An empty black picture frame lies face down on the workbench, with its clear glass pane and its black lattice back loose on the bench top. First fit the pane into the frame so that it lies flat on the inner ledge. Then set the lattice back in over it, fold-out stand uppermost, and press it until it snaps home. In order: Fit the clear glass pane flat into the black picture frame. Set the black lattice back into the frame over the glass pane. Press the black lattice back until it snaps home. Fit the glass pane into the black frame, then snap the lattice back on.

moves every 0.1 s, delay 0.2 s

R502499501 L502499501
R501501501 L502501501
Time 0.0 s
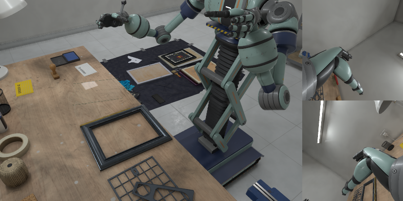C538 R460594509543483411410485460096t515488623i521606624m504606625r487607622e521649603 L547557408407487466464512593096t515512623i521394624m504394625r487393622e619636426

R501507501e495506491 L502506501e498509502
R501514501e495514491 L501514501e497517501
R501522501e496521491 L501521500e497524502
R501525501e497522491 L501525500e500527504
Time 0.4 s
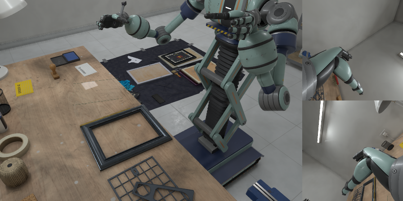C538 R460596509542483411410485460096t515488623i521606624m504606625r487607622e522650603 L547559408407487466464512593096t515512623i521394624m504394625r487393622e620637426

R501524501e497521491 L501524501e500526504
R502520501e496519491 L502520502e499523502
R502518501e495518491 L502518501e498521501
R502518501e495518491 L502518501e497521501
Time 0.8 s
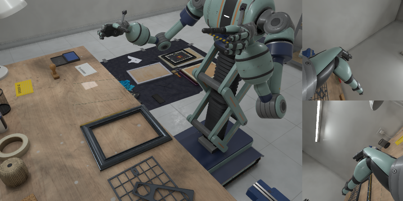C538 R460607509542483411410485460096t515488623i521606624m504606625r487607622e522660603 L547570408407487466464512593096t515512623i521394624m504394625r487393622e621648427

R501519501e495519491 L501519501e497522501
R501519501e495519492 L501519501e497521501
R501520501e496519492 L501520500e498522501
R502519501e496519492 L502519501e498522502
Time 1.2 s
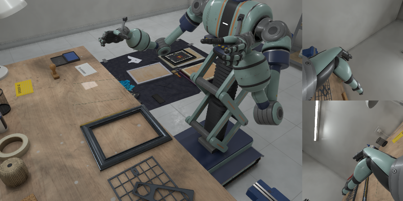C538 R460616509542483411410485460096t515488623i521606624m504606625r487607622e522669603 L547579408407487466464512593096t515512623i521394624m504394625r487393622e621657427

R502515501e494517492 L502516501e496519500
R501509501e493512493 L501509501e494513499
Re494504492
hold
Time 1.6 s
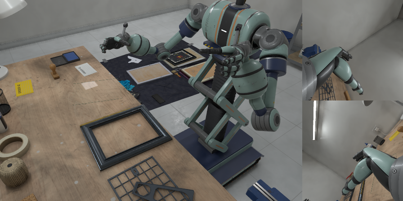C538 R460624509543483411410485460096t515488623i521606624m504606625r487607622e522678603 L547587408407487466464512593096t515512623i521394624m504394625r487393622e620665427

hold
hold
hold
Rt520511500r500492501
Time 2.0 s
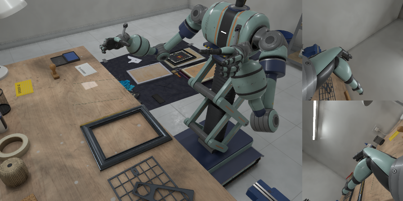C538 R460624509543483411410485460096t515488623i521606624m504606625r487607622e521679603 L547587408407487466464512593096t515512623i521394624m504394625r487393622e619666426

Rt522519501i501490503r500481503
Rt518533501r500481503 L502499501
Rt509541497r500485500
Rt505538495i500497500r500492499
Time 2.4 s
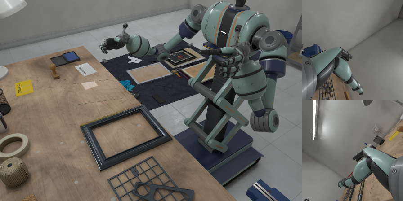C538 R460624509542483411410485460086t534502624i522600626m504606625r487593624e521679603 L547587408407487466464512593096t515512623i521394624m504394625r487393622e619666426

Rt504527494i500498500r500494498
Rt504514496i500497500r500495498
Rt505506497i499493500
Rt506502498
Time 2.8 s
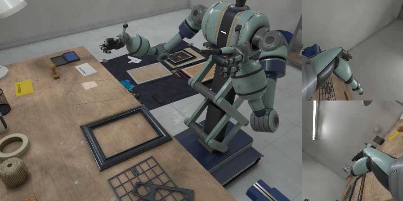C538 R460624509542483411410485460040t541545620i522594627m504606625r488581623e521679603 L547587408407487466464512593096t515512623i521394624m504394625r487393622e619666426

Rt507501498i500493500
Rt507501498i500493500
Rt507501497i500494499
Rt507501497i500495499
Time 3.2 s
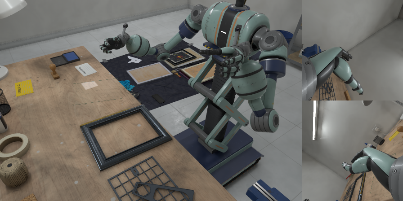C538 R460624509542483411410485460033t549549617i521586627m504606625r488578622e521679603 L547587408407487466464512593096t515512623i521394624m504394625r487393622e619666426

Rt507501497i500496499
R502498502t507501497i500497499
R503498502t506501497
Rt507501496
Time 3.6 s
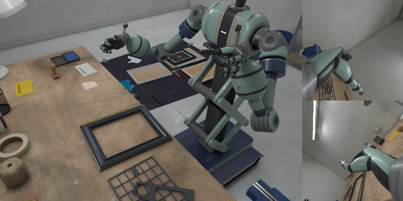C538 R460624509542483411410485460028t559550613i521579626m504606625r488578622e521679603 L547587408407487466464512593096t515512623i521394624m504394625r487393622e619666426

Rt510502493
Rt513503491
Rt511503492
R498495501501501498500
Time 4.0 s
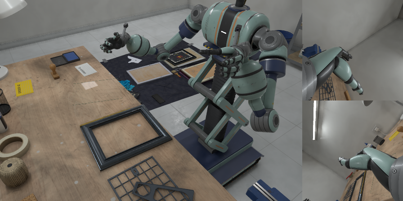C538 R460624510542483411410485460025t569552607i521577625m504606625r488578622e521679603 L547587408407487466464512593096t515512623i521394624m504394625r487393622e619666426

R492489501502503495500
R479479502502504488500
R463468502501504479500
R453465502495503475500
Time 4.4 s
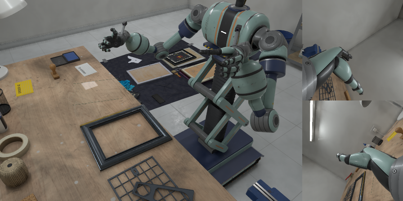C538 R457621509539482410408491462023t578554600i521577625m504606625r488578622e520677604 L547587408407487466464512593096t515512623i521394624m504394625r487393622e619666426

R451472501488500474500
R455484498483497474500
R460492496479496476500t500501499
R465499494477496478500
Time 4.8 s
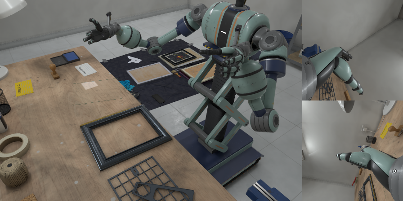C538 R437607510529460413410520461023t578554600i521577625m504606625r488578622e508666601 L547587408407487466464512593096t515512623i521394624m504394625r487393622e619666426

R471504493477496478500t501500499
R476505492478496477500t501500499
R481505493480495476500
R487504494482494475500
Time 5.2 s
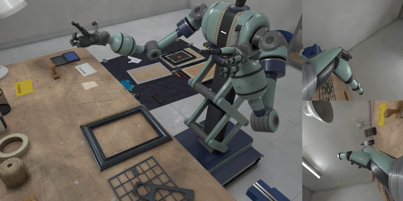C538 R421606508515427434423533446022t579555599i521577625m504606625r488578622e507665584 L547587408407487466464512593096t515512623i521394624m504394625r487393622e619666426

R493505495485493474500t501500499
R496506496486492473500
R498505496486492473500e502501490
R498505496486492473500t501501499
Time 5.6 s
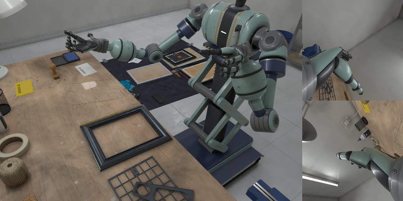C538 R414608506490411455444542429022t580555598i521577625m504606625r488578622e508666575 L547587408407487466464512593096t515512623i521394624m504394625r487393622e619666426

R498504496486491473500
R498503497486491473500
R499503497486491472500t501500499
R499502497487491472500
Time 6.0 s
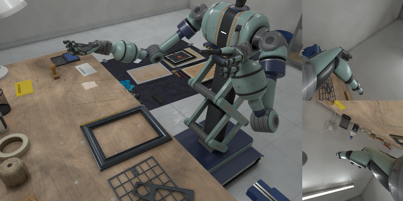C538 R411611504459414471472542414021t581556597i521577625m504606625r488578622e509668576 L547587408407487466464512593096t515512623i521394624m504394625r487393622e619666426

R498500497487491473500t501500499
R498500498486491474500
R498500497486491473500
R498500497486491473500t501501499
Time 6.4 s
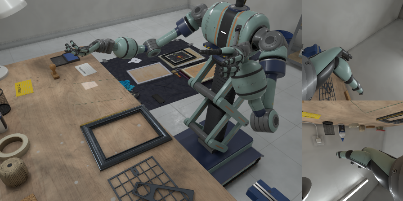C538 R409614502430431479499529404021t582556596i521577625m504606625r488578622e505663587 L547587408407487466464512593096t515512623i521394624m504394625r487393622e619666426

R497500498486491472500
R498503495486491472500
R497503495485493473500t501500499
R498505493485495473500
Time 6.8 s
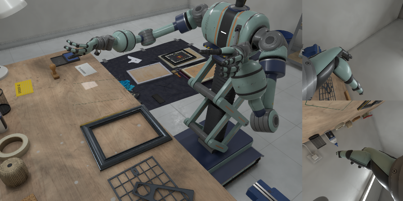C538 R406616500410460481520504402020t583557595i521577625m504606625r488578622e498650597 L547587408407487466464512593096t515512623i521394624m504394625r487393622e619666426

R499506492484496473500
R500508491483498474500t500500499
R500511489483500474500
R500513488483502473500
